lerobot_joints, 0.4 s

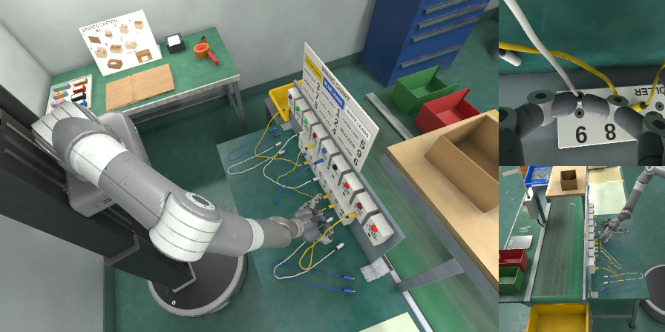R joints 69 87 26 90 -44 -29 -91, 605 -351 825, 75 -2 -66, 14 98 13, 4, tips 0 -17 160, 30 94 177, 0 10 162, -30 94 177. Torso joints 988. Base. Camera 286 -576 1781, 17 53 -83, 87 -48 -13
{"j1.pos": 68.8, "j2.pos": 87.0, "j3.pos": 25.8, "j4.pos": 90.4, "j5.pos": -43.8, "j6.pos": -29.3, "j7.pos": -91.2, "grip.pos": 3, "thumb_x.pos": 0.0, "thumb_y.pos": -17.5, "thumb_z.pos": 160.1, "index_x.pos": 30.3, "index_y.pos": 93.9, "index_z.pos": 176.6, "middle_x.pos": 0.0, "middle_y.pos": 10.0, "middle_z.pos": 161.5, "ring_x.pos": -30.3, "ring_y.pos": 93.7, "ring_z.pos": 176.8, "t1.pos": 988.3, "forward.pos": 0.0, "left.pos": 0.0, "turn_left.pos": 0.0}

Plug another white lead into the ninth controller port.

{"j1.pos": 68.7, "j2.pos": 87.0, "j3.pos": 25.8, "j4.pos": 90.5, "j5.pos": -43.8, "j6.pos": -29.3, "j7.pos": -91.2, "grip.pos": 0, "thumb_x.pos": 0.0, "thumb_y.pos": -5.5, "thumb_z.pos": 152.4, "index_x.pos": 30.3, "index_y.pos": 94.2, "index_z.pos": 176.7, "middle_x.pos": 0.0, "middle_y.pos": -6.5, "middle_z.pos": 150.9, "ring_x.pos": -30.3, "ring_y.pos": 93.3, "ring_z.pos": 177.1, "t1.pos": 988.3, "forward.pos": -0.1, "left.pos": 0.0, "turn_left.pos": 0.0}
